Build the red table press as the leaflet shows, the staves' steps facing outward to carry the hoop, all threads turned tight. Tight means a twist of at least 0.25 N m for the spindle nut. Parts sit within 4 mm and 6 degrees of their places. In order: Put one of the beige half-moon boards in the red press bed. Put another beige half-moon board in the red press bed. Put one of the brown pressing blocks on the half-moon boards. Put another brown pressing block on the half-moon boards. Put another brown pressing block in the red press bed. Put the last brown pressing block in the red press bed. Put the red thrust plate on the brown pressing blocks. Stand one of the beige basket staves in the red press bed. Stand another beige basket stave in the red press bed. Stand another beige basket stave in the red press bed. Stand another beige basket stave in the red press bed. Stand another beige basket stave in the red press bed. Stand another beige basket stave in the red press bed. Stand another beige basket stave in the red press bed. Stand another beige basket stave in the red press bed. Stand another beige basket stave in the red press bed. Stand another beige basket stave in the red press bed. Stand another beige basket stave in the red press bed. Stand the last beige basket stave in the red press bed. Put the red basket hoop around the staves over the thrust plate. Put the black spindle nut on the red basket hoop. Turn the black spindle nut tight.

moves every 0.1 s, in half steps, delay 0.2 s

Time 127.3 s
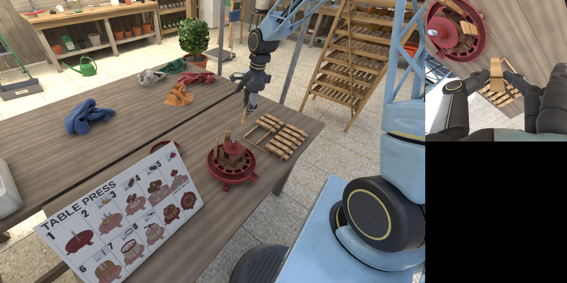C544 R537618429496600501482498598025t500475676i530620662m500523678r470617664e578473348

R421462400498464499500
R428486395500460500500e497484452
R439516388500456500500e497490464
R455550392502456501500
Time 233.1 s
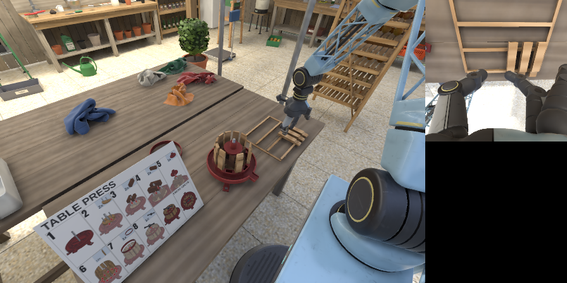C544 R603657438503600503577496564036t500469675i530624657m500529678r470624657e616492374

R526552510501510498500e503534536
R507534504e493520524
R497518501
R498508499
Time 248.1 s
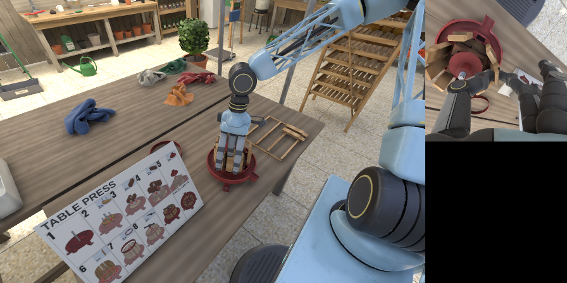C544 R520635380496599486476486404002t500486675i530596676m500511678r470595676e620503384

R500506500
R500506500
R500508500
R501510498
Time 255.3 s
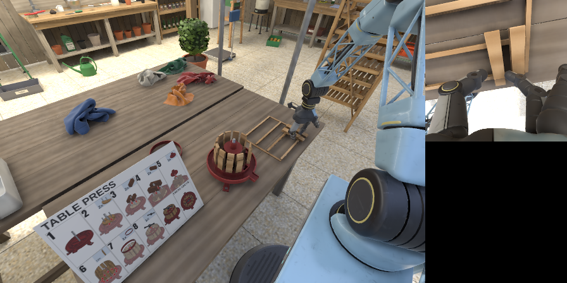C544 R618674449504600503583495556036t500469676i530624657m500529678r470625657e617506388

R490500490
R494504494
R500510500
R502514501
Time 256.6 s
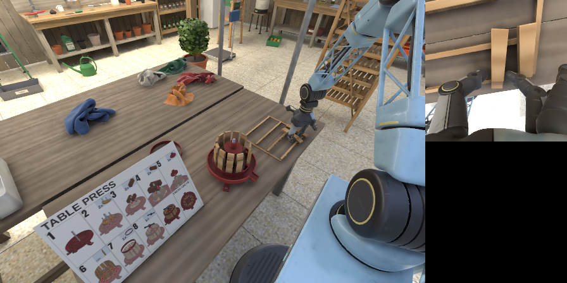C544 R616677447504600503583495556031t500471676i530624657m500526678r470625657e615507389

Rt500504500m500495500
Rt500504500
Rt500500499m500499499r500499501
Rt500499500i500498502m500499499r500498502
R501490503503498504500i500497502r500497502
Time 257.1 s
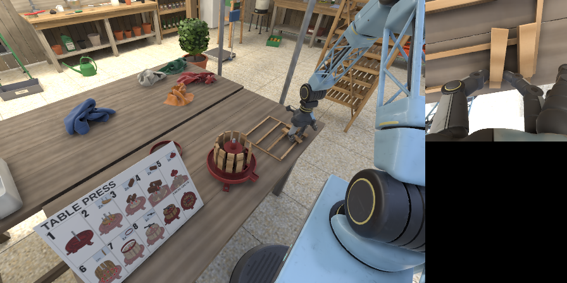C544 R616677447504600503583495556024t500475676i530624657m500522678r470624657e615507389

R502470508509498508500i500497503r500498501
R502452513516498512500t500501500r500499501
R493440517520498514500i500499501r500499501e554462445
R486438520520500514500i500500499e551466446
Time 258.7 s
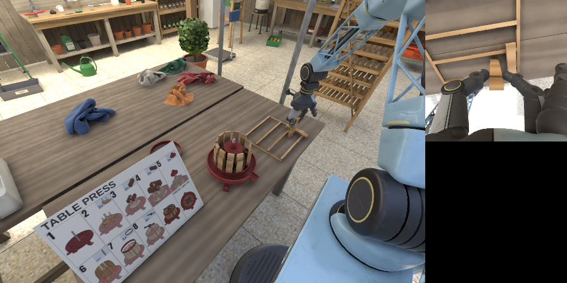C544 R612659455503600503582496557025t500474676i530620661m500522678r470620661e616499381

hold
R500502500
hold
hold
hold
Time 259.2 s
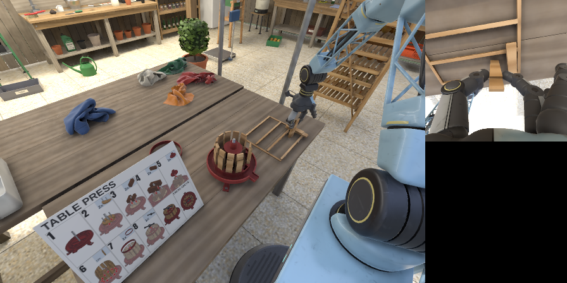C544 R612660455504600503582496557027t500473676i530620661m500523678r470620661e616500382

hold
Rt500501500m500499500
Rt500499500m500501500
hold
Rt500498500m500502500
Rt500498500m500502500
Rt500495500i500501499m500506500r500501499
Rt500496500i500503498r500503498
Ri500503497r500503497
Ri500503498r500503498
R498494499500488500500r500502498
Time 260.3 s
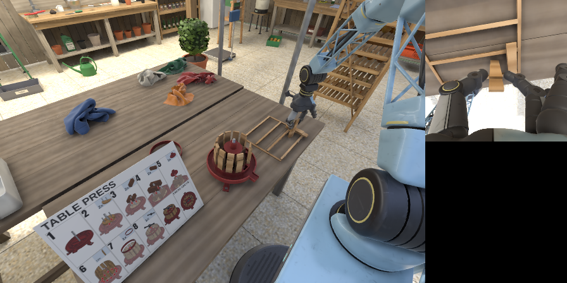C544 R612660455504600503582496557036t500469676i530622659m500528678r470622659e616500382

R499486497500466500500e524494486
R502482497501440498500e537492479
R505486496504416497500e547496478
R502490497504406497500e557500477
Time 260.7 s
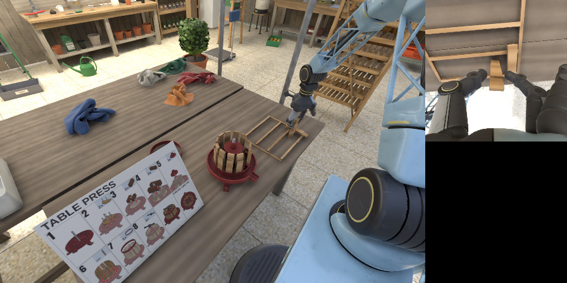C544 R612658455503600504570495571037t500468676i530624657m500529678r470624657e620498380

R502492497504406500500
R503492495504408500500
R505492496504412500500
R502492497503414502500
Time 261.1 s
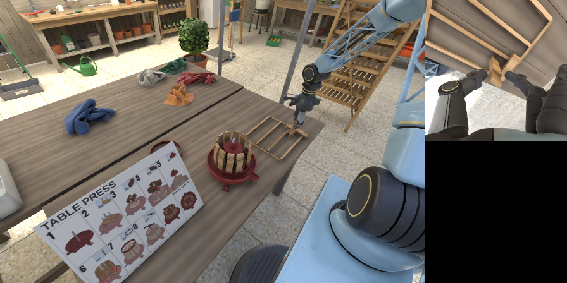C544 R613656454501600509507491599037t500468676i530624657m500529678r470624657e633499375

R502494497503428502500e574524479
R504496497503446502500
R501498498501468503500
R500500500499488502500
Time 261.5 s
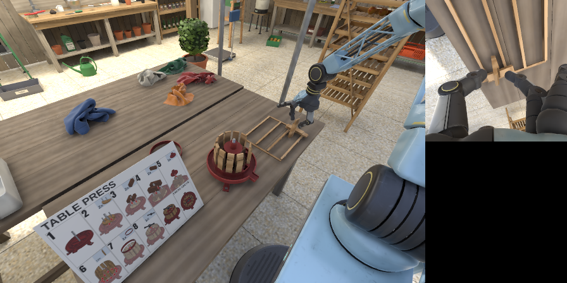C544 R613654453495599511451488586037t500468676i530624657m500529678r470624657e647503370

hold
hold
R501500503t500501500
R503500504t500504500m500496500
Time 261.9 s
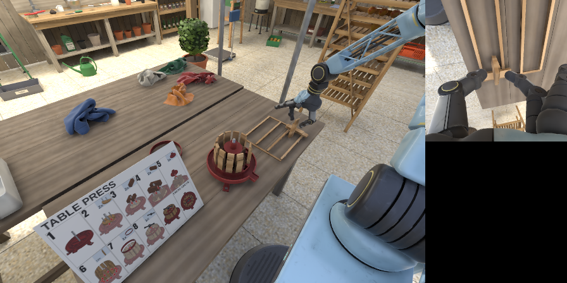C544 R613654453493599510442488581037t500468676i530624657m500529678r470624657e649504370

R503500504t500505500m500495500
Rt500505500
Rt500505500m500495500
Rt500505500m500495500
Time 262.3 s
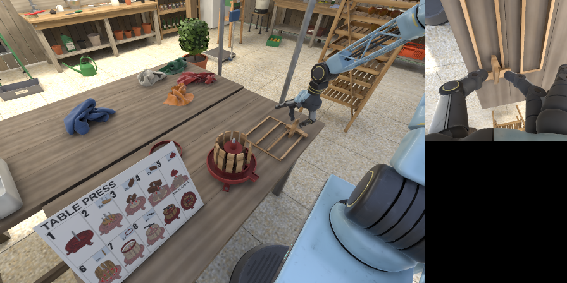C544 R614654454493599510443488581030t500472676i530624657m500526678r470624657e649504370

Rt500505500m500495500
Rt500505500m500495500
Rt500505500m500495500
Rt500505500m500495500
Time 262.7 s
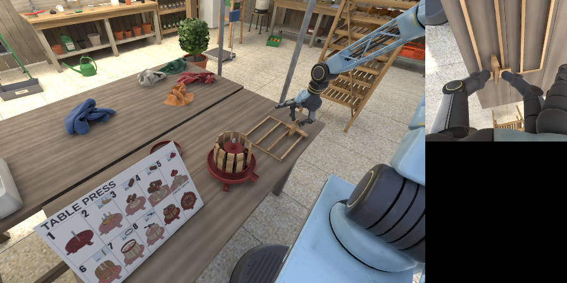C544 R614654454493599510443488581019t500477676i530624657m500520678r470624657e649504370

Rt500505500m500495500
Rt500505500m500495500
Rt500505500m500495500
R500496500t500501500m500499500
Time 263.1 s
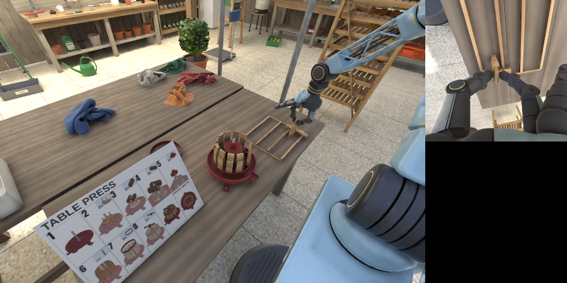C544 R614654454493599510443488581008t500483676i530624657m500514678r470624657e649504370

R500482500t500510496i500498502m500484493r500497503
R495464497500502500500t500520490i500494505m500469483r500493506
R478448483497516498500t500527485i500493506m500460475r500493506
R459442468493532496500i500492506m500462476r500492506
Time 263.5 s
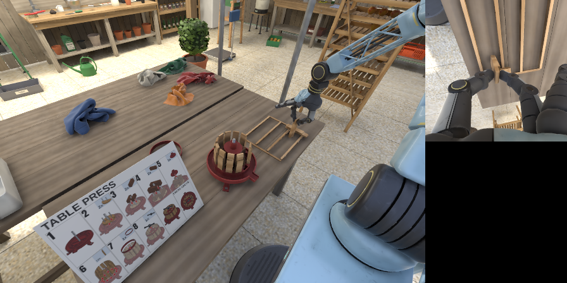C544 R614652454493599510443488581004t500485676i530624658m500512678r470623658e648502368

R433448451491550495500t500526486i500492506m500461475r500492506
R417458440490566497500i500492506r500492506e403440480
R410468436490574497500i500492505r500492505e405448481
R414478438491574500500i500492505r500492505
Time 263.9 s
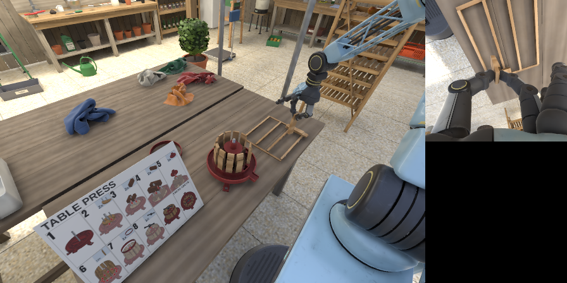C544 R603640445498600507469493595002t500486675i530614666m500512677r470613666e631489363

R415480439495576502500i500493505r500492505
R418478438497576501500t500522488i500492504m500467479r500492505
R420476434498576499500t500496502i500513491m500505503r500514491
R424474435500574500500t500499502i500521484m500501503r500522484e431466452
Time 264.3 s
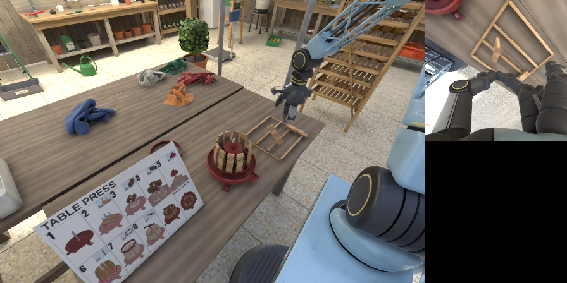C544 R582634430501600502533498594000t500490673i530604673m500506675r470603673e611479357

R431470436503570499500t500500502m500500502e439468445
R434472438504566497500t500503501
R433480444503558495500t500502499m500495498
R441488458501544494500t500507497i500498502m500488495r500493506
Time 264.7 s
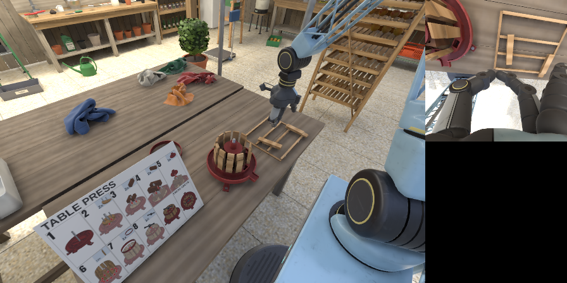C544 R568629417503600503573496568000t500488676i530620661m500509678r470622659e595471345

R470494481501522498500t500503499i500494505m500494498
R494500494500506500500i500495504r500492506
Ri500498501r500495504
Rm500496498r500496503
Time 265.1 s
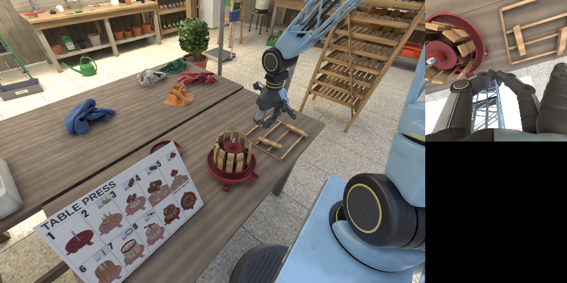C544 R558627410507600504588492546000t500488676i530617664m500508678r470618663e589470341

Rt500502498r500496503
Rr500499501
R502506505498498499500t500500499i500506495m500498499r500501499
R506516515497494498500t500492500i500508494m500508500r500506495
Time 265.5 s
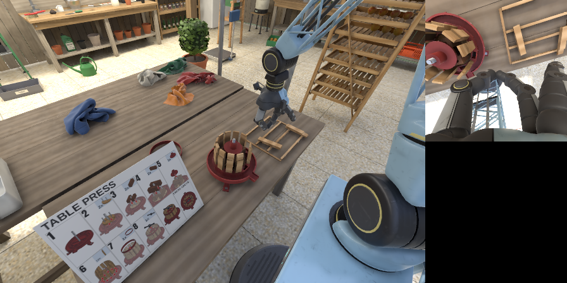C544 R559627410507600503588492547000t500488676i530611668m500508678r470613667e589470341

R514536536490488497500t500483501m500520501r500508493e496526560
R527558559485480494500t500481500i500514488m500522500r500510491e481544590
R531572570481474489500i500511491m500516500e463558606
R531574568478468486500e446566605
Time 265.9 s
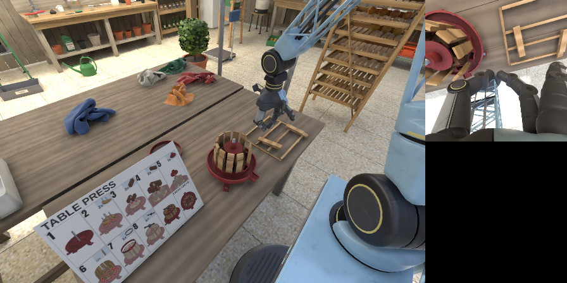C544 R561632415509600499585493553018t500478676i530615665m500519678r470619662e587476354

R531574563479466484500t500497500m500502500r500502499e432572597
R528578564482470483500e435580592
R525584565486474485500
R522580554491480488500
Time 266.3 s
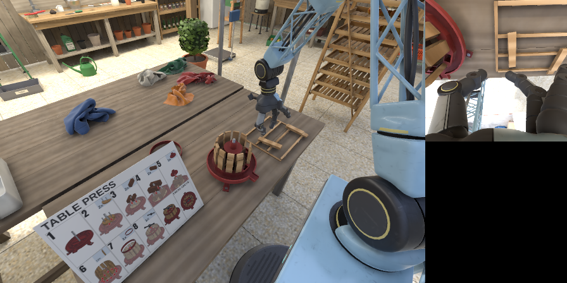C544 R568649429520597486569496572039t500468676i530625657m500530678r470625656e576492376

R519572540495486493500
R509554521
R502536508501498498500
R499518502
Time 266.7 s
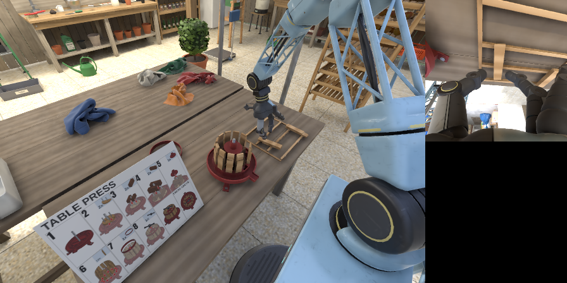C544 R572666440529594481559498580039t500468676i530625657m500530678r470625657e571507390

R498508499
R500502500
hold
hold
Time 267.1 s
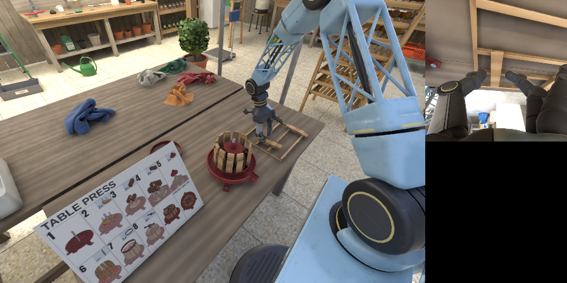C544 R572670440530594482559497581039t500468676i530625657m500530678r470625657e570508391

R502504501501500503500
R502510501501500507500
R503518499
R500522500
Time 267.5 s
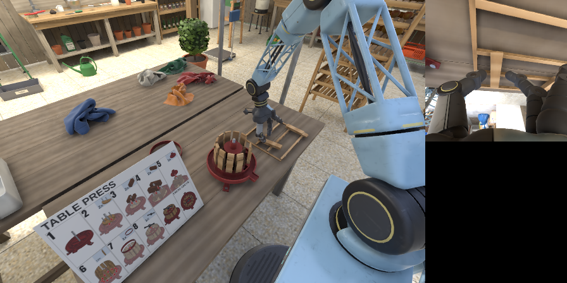C544 R573671441527595482559498581039t500468676i530625657m500530678r470625657e572509392

R500524500499500502500
R500522500
R503520499
R500516500
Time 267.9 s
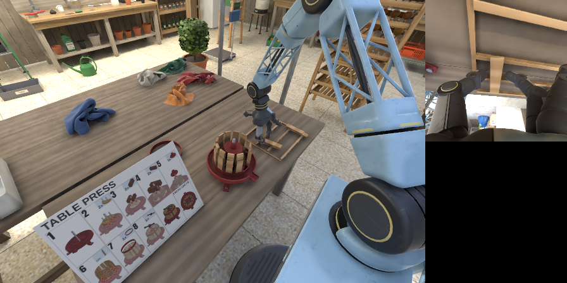C544 R573676441526595482559500581039t500468676i530625657m500530678r470625657e572512394

hold
R500502500
hold
hold
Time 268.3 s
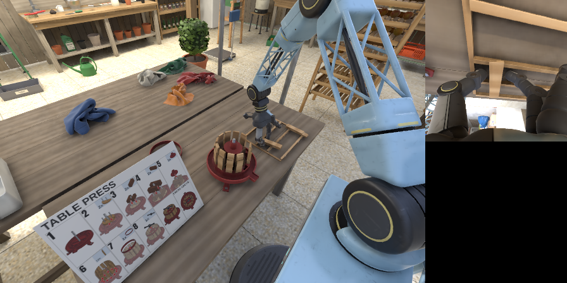C544 R573678441526595482559499581039t500468676i530625657m500530678r470625657e571513395

Rt500503500m500497500
Rt500507500m500493500
Rt500510500m500490500
Rt500501500i500499501m500498500
Rt500501500i500498502m500498500r500498502
R500498500t500502499i500497503m500498499r500497502
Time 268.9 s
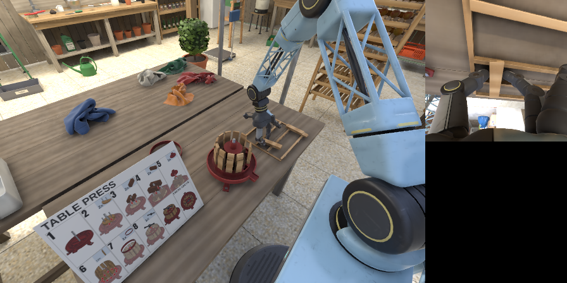C544 R573678441526595482559499581027t500474676i530625657m500524678r470625657e571513395

R501486498r500497502
R501472498t500502500i500498502r500498501
R505452496r500497503e514466478
R508438493m500498500e520456468
R517428486e521448459
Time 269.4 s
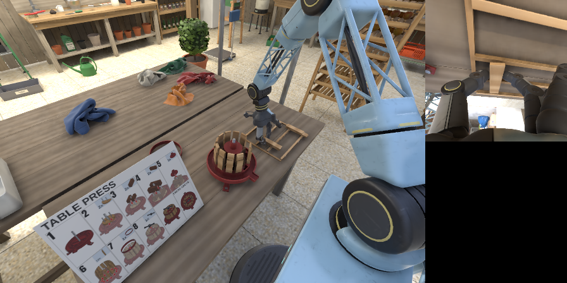C544 R573674440526595482559499581025t500475676i530622660m500523678r470621660e573509392

R524426481r500500499e524446454
R531434478e525450456
R535452474t500502499r500501499e522460464
R533470475r500499501e517472473
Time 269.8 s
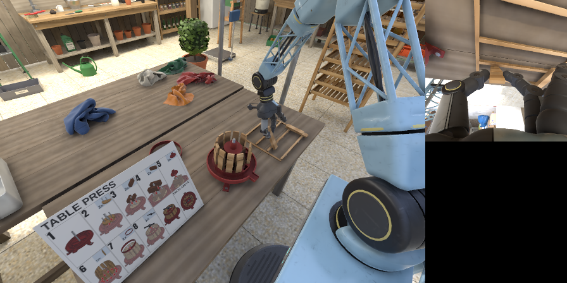C544 R577658437526595482559499581025t500474676i530621660m500523678r470618662e578498383

R529484477e515482481
R519494487m500497499
R506498497t500501500
hold
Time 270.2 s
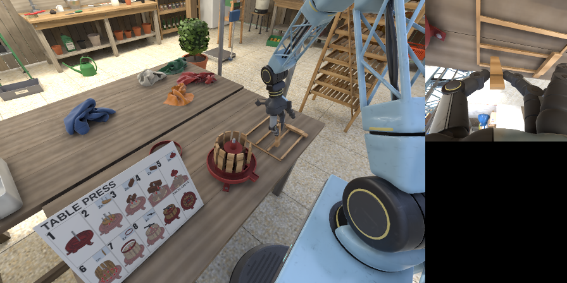C544 R584652432526595482559499581024t500475676i530621660m500523678r470618662e581493378

hold
hold
Rt500503499m500496499
Rt500506498i500497502m500492497r500495504
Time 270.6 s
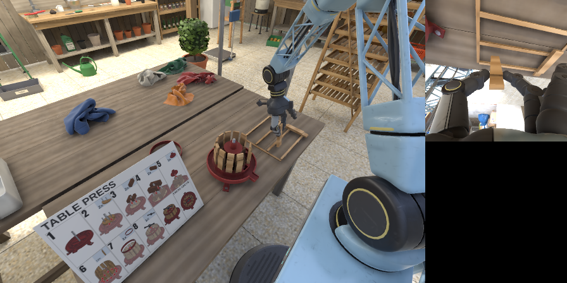C544 R584652432526595482559499581024t500475676i530621660m500522678r470618663e581493378

Ri500493505m500491497r500492506
Ri500492506r500492506
Ri500495504r500492505
Ri500499501r500492505
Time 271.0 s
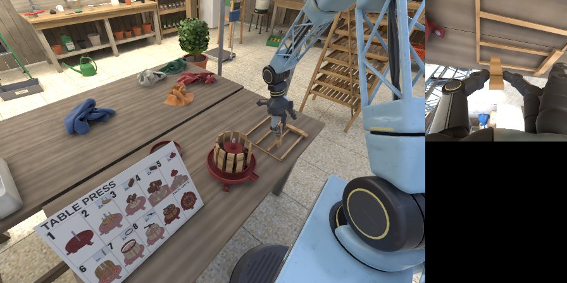C544 R584652432526595482559499581023t500475675i530613667m500521678r470613667e581493378

R501500498502500501500m500493498r500493504
R506502494504500505500t500504499m500494498r500494503
R511504488510500510500i500501499r500497501
R518508480518500517500i500503498m500495499
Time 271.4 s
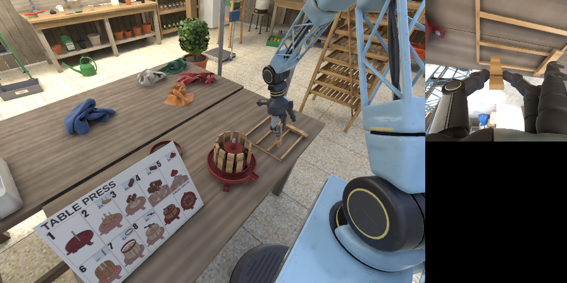C544 R584652432525595483559499581023t500475675i530609669m500521678r470604672e582492378

R522512478520500521500t500503499i500504497r500502499
R518520480516498516500i500505496m500496499r500504498
R513524489510500510500i500504497r500505497
R505524496506500506500i500505496r500504497
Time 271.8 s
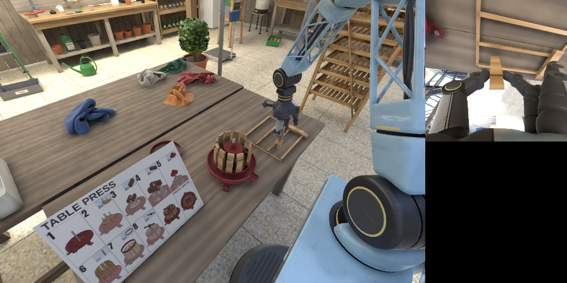C544 R588655428514599495559496581023t500475675i530610669m500522678r470602673e589488373

R501518498r500504498
R500510500
R500504500i500505496r500502499
hold
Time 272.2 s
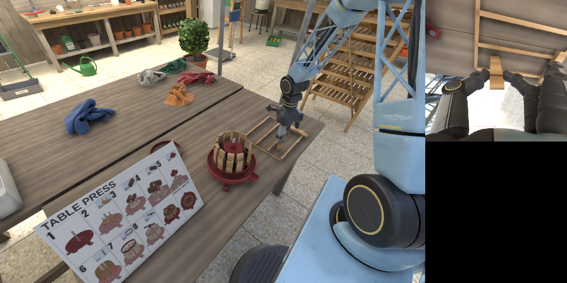C544 R589660427510599498559495581023t500475675i530610669m500522678r470608669e591489374

Ri500506496r500501499
hold
hold
Rt500501500i500499500m500498500
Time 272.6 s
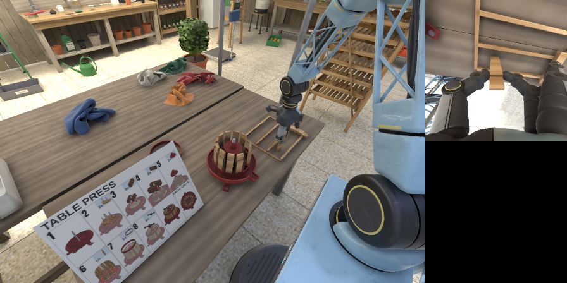C544 R589660427510599498559495581023t500475675i530613667m500522678r470609669e591489374

Rt500501500i500496503m500499500r500499500
Rt500499500m500501500
Ri500496503
Rt500498500i500499501m500501500
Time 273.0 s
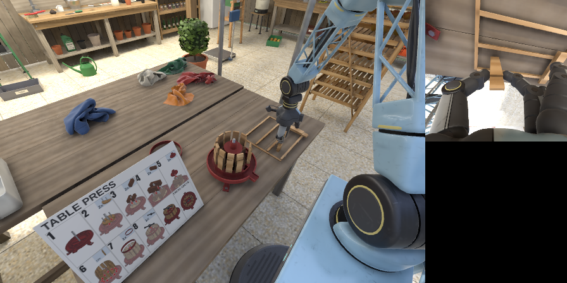C544 R589660427510599498559495581024t500475676i530613667m500523678r470608669e591489374

Rm500501500
Rt500495500i500502499m500505500r500502500
Rt500495500i500507495m500506500r500507496
Rr500510493
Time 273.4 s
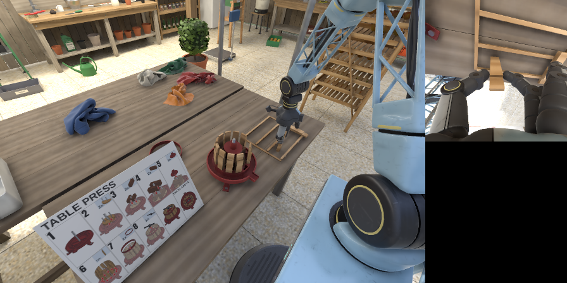C544 R589660427510599498559495581029t500473676i530612667m500525678r470609668e591489374

Ri500509492r500511492
Ri500509492r500509493
Ri500509492r500506495
R500494500500488500500i500509492
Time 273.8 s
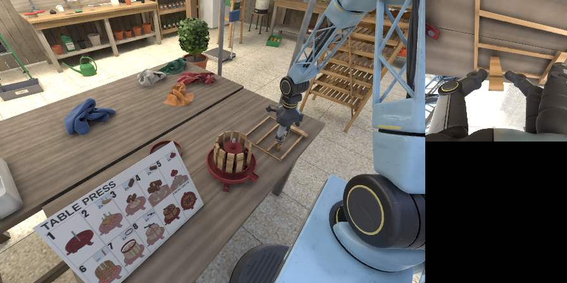C544 R589660427510599498559495581037t500469676i530617664m500529678r470622660e591489374

R500486500500468500500
R501482498503442502500i500505496
R500486496504416505500i500504496e552484477
R503490495504408505500i500502498e566488480
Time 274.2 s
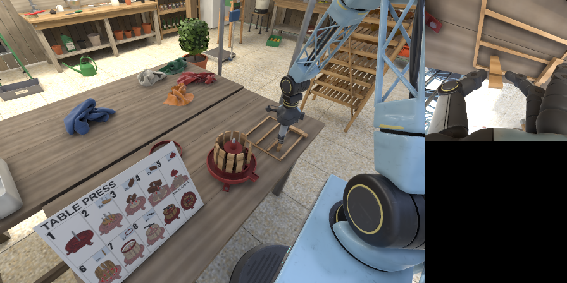C544 R589658428510600502538495593037t500469676i530623659m500529678r470624657e593487372

R504492497504416505500
R502494497503426506500
R502494497502432508500
R504496497501434507500
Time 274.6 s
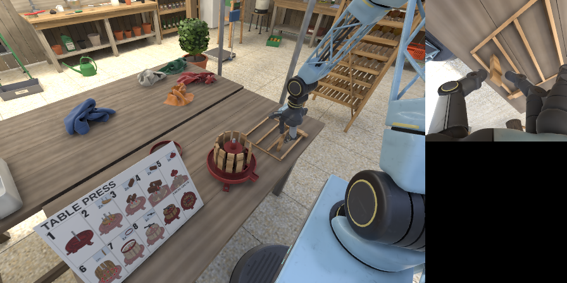C544 R589656427503600509474492596038t500469676i530625657m500529678r470624657e607485368

R503496499501436507500
R503496499502442505500
R503496499500452504500e574520491
R501498498498466503500
